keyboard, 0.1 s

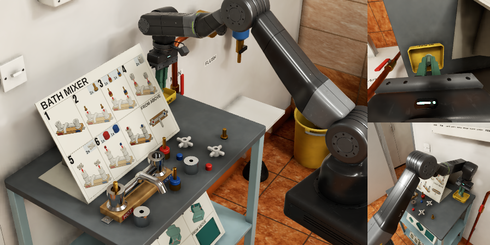R -78 972 1666, -8 99 -11, -57 -14 -81, 10. Base. Camera 1046, 0 56 83, 100 0 0

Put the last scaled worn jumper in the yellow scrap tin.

> f9 x10
